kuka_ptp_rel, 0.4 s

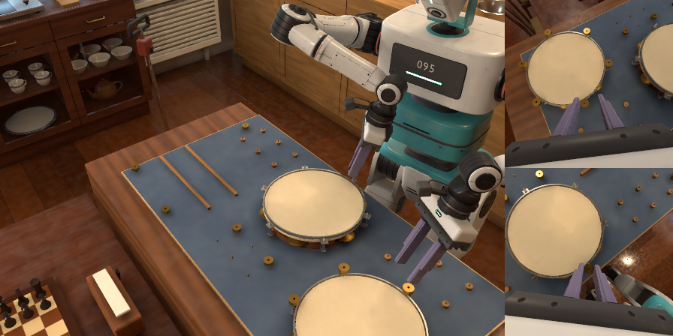R joints 112 11 -107 123 -83 83 -17, 320 -65 93, 16 -22 -96, -83 -56 0, 24. L joints 106 58 -108 106 -90 61 -161, 536 237 116, 35 -20 -91, -50 -86 0, 44. Torso joints 385. Base. Camera 1224 536 953, -52 -58 -62, -72 69 -5

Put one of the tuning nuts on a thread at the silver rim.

R: PTP_REL {A1 -1.33, A2 -1.53, A3 -1.11, A4 -1.13, A5 -0.95, A6 -0.45, A7 0.95}
R: GRIP(13.6)
